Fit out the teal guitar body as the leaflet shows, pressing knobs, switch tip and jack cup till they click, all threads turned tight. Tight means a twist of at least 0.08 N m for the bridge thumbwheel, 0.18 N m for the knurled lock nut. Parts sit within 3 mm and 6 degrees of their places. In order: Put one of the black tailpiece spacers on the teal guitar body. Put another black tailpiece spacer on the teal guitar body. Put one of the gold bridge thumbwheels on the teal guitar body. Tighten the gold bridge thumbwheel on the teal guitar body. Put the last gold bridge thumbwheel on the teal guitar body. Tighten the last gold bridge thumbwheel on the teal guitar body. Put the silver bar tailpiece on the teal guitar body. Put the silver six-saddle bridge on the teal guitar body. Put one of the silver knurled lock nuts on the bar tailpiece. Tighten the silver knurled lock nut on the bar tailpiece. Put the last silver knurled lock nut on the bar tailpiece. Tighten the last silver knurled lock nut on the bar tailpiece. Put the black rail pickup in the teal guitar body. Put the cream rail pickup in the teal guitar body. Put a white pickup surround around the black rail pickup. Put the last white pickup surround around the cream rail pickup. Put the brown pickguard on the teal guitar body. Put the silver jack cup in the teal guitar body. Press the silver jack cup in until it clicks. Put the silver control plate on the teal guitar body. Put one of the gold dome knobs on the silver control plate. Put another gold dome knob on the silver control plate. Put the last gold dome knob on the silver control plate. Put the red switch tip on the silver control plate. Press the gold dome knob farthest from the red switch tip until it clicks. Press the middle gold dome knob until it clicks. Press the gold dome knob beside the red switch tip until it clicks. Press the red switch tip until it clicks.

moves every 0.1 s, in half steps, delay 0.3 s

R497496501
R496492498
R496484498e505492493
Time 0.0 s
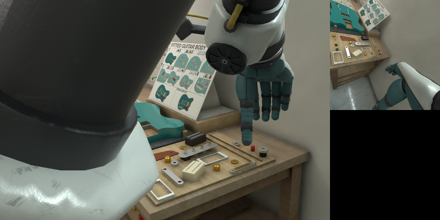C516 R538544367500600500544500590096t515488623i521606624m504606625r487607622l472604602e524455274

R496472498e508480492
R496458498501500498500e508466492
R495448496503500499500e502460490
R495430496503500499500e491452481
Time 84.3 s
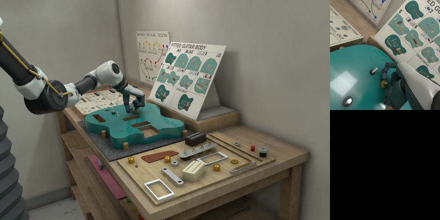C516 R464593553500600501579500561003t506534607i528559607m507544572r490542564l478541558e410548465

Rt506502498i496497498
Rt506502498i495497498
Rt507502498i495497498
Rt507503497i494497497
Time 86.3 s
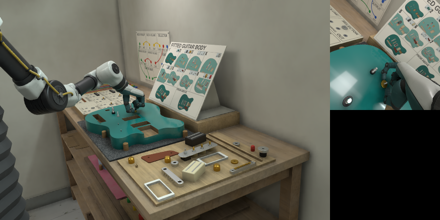C516 R464593553500600501579499561002t507535606i528559607m507544572r490542564l478541558e410548465

Rt506502498i495497498
Rt507502498i495497498
Rt508502498i495497498
Rt508503497i495496497
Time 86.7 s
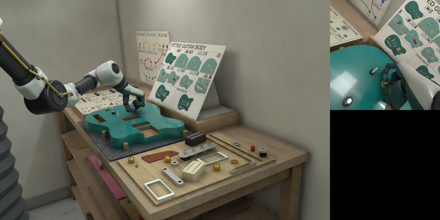C516 R464592553500600501579499561003t509534607i526560608m507544572r490542564l478541558e410548465

Rt507503497i496495497
Rt506504497
Rt502498499i499500499
Rt501497500i499503500
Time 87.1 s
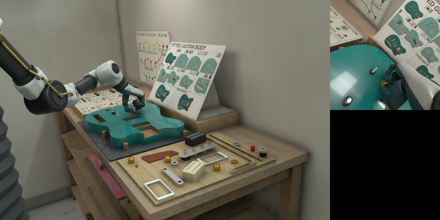C516 R464592553500600501579499561006t516532608i520563608m507544572r490542564l478541558e410548465

Rt501497500i499505500
Rt498497500i501504500
Rt493499500i507501500
Rt487501500i511497500
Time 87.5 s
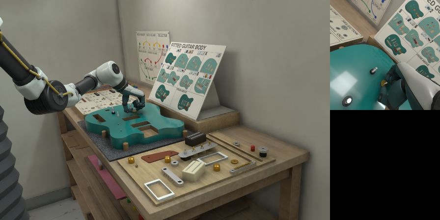C516 R464593553500600501579500561010t519529607i517565608m507544572r490542564l478541558e410548465

Rt487503500i511495500
Rt493504500i506495500
Rt499506499i500494499
Rt504507499i496493498
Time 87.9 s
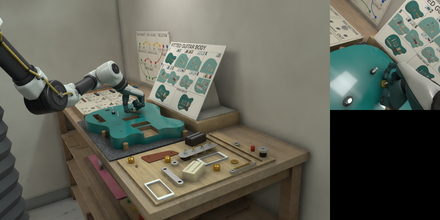C516 R464593553500600501579500561011t510528607i526565608m507544572r490542564l478541558e410548465

Rt505507499i496493498
Rt505504499i497495498
Rt505503499i496496498
Rt506502498
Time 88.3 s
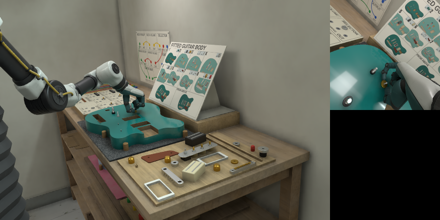C516 R464593553500600501579499561002t506534606i528559608m507544572r490542564l478541558e410548465

Rt507502498i495497497
Rt508503498i495497497
Rt508503498i494496497
Rt507503497i494495497
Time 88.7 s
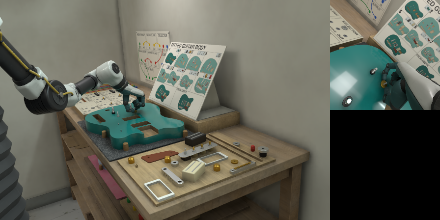C516 R464592553500600501579499561004t509533607i526560609m507544572r490542564l478541558e410548465

Rt506503498
Ri499495498
Rt502498500i500502500
Rt502496500i500505500
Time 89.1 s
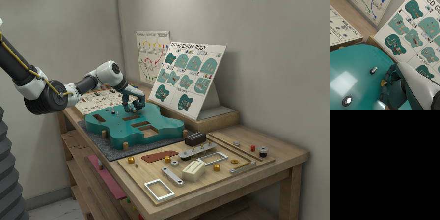C516 R464593553500600501579500561006t517532607i519563608m507544572r490542564l478541558e410548465

Rt500496500
Rt494498500i504503500
Rt489500500i509499500
Rt487502500i512496500
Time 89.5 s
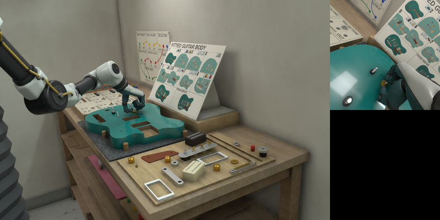C516 R464593553500600501579500561010t520529607i518565608m507544572r490542564l478541558e410548465

Rt490503500i508495500
Rt497505500i503494499
Rt502507499i497493498
Rt505508499i496492498
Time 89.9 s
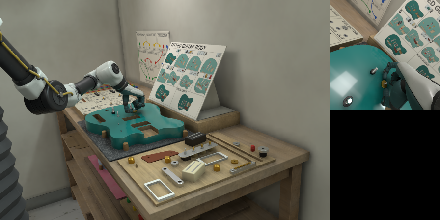C516 R464593553500600501579500561010t507529607i528564608m507544572r490542564l478541558e410548465

Rt505505499i496495498
hold
Rt505502499i496497498
Rt506502498i495497498
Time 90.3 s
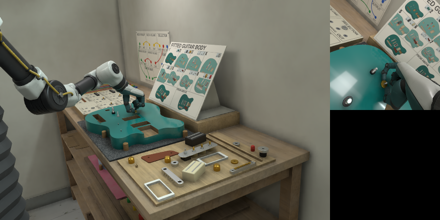C516 R464592553500600501579499561001t507535607i528558608m507544572r490542564l478541558e410548465

Rt507502498i494497498
Rt508502498
Rt507503497i495496497
Rt507503497
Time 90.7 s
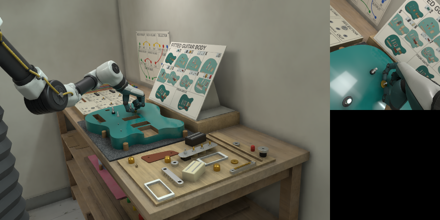C516 R464592553500600501579500561004t510533607i525561608m507544572r490542564l478541558e410548465

hold
Rt503498499i499500499
Rt502497500i500503500
Rt501496500i499504500
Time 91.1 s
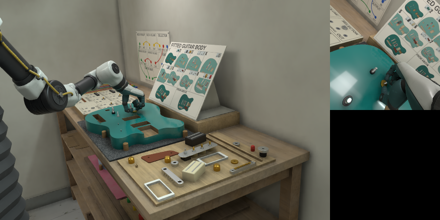C516 R464593553500600501579500561007t517532607i518563608m507544572r490542564l478541558e410548465

Rt497497500i502504500
R498496499t491500500i507501500
Rt487502500i512497500
Rt488503500i511495500
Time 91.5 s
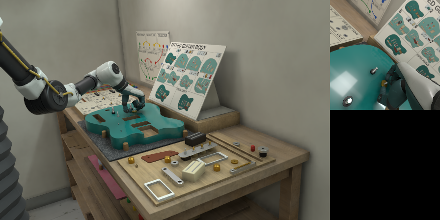C516 R464593553500600501579500561012t519528607i518566608m507544572r490542564l478541558e410548465

Rt494504500i505494500
Rt500506500i499494499
Rt505508499i496493498
Rt506506499i496494498
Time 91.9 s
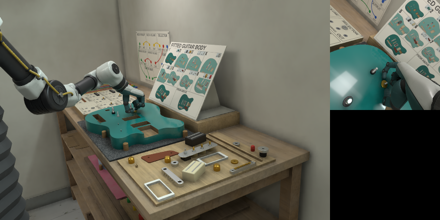C516 R464593553500600501579500561008t506530607i530563608m507544572r490542564l478541558e410548465

hold
Rt505503498i496497498
Rt506502498
Rt507502498i495497498
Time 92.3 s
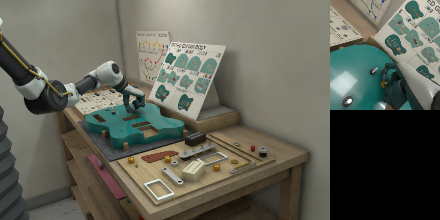C516 R464593553500600501579499561002t507535607i528558608m507544572r490542564l478541558e410548465

Rt508503498i495497498
Rt508503497i494497497
Rt508503497i495495497
hold
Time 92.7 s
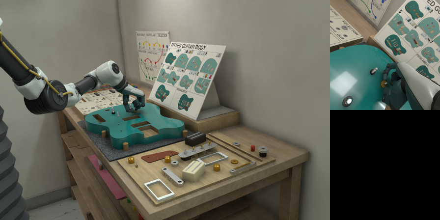C516 R464593553500600501579499561005t512533608i524562609m507544572r490542564l478541558e410548465

Rt502498499i498499499
Rt501498499i499502499
Rt501496500i499505500
Rt499497500i501504500
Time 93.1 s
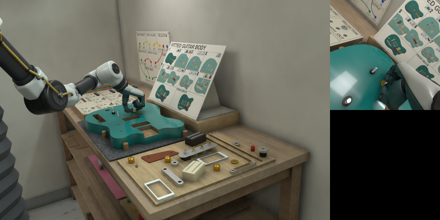C516 R465593553500600501579499561007t519532607i518562608m507544572r490542564l478541558e410548465

Rt494499500i506502500
Rt488501500i510498500
Rt487503500i511496500
Rt492504500i507495500
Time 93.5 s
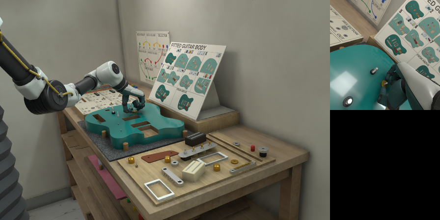C516 R464593553500600501579500561012t518528607i518567608m507544572r490542564l478541558e410548465

Rt498505500i501494499
Rt503507499i497493498
Rt505507499i496493498
Rt505504499
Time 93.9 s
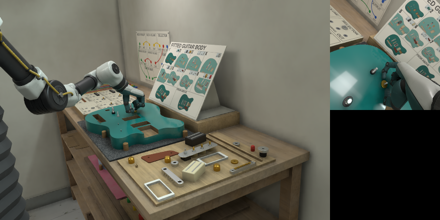C516 R464593553500600501579500561006t505532607i530561608m507544572r490542564l478541558e410548465

Ri496496499
Rt506503498
Rt507503498i495497498
Rt507503497i494497497
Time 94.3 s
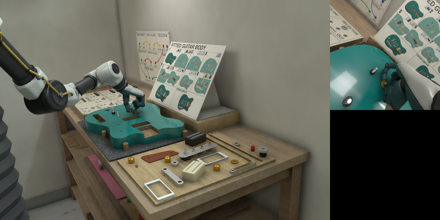C516 R464593553500600501579499561002t507534607i528559608m507544572r490542564l478541558e410548465

Rt508503497i494497497
Rt507503497i495495497
Rt505504497
Rt504504498i499495498
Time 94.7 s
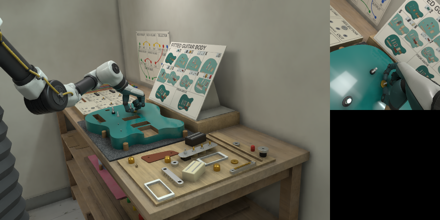C516 R464593553500600501579499561005t513532608i523562609m507544572r490542564l478541558e410548465

Rt502498500i499501500
Rt502497500i499505500
Rt501496500
Rt496498500i503504500
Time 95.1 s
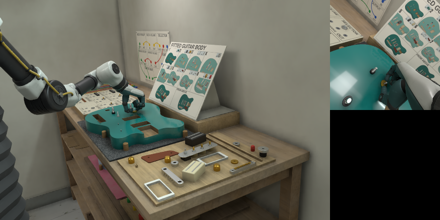C516 R464593553500600501579500561007t518531607i518562608m507544572r490542564l478541558e410548465

Rt491500500i509499500
Rt487502500i512496500
Rt489503500i509495500
Rt495504500i504495499
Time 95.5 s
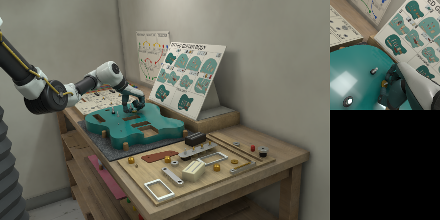C516 R464593553500600501579500561012t517528607i519567608m507544572r490542564l478541558e410548465

Rt501506499i498494498
Rt505508499i496493498
Rt505505499
Ri497496499
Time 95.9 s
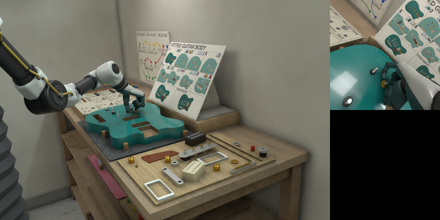C516 R464593553500600501579500561006t505532607i530561608m507544572r490542564l478541558e410548465

Rt505503498i496497498
Rt506502498i495497498
Rt507502498i495497498
Rt507503498i495497498
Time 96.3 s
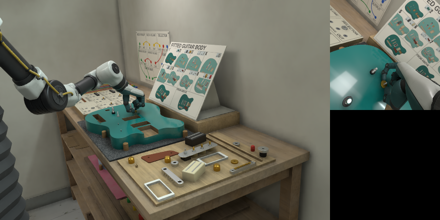C516 R464593553500600501579499561002t508534607i527559608m507544572r490542564l478541558e410548465

Rt507503497i495496497
Rt507503497
hold
Rt504498499i499500499
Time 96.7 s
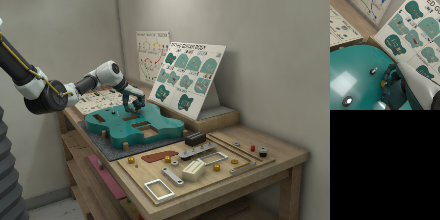C516 R464593553500600501579499561005t513533608i522562608m507544572r490542564l478541558e410548465

Rt503497499i499503499
Rt502496500i499504500
Rt498497500i501504500
Rt492499500i507501500
